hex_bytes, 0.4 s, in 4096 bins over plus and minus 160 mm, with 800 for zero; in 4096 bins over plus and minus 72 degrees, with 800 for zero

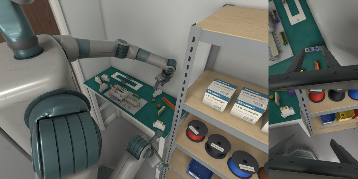R 82 750 367, 35 88 33, 51 12 -85, 128. L 156 782 926, -21 93 31, 84 0 55, 60. Base. Camera 883, -3 66 75, 100 5 0

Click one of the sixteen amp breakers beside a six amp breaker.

8008008008008008000007BC80388D80080080087C800800800
